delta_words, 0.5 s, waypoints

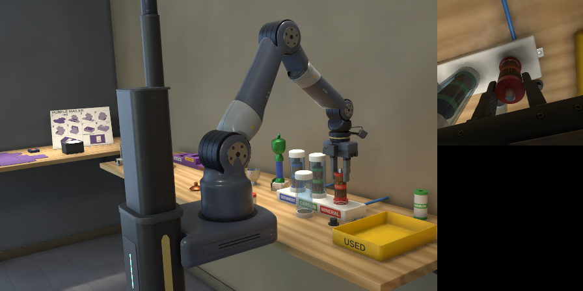R 382 374 1496, 0 100 0, 54 0 -84, 40. Base. Camera 503, -1 16 99, 100 5 0

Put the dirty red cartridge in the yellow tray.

R right 1 up 41 close 5 B500500500
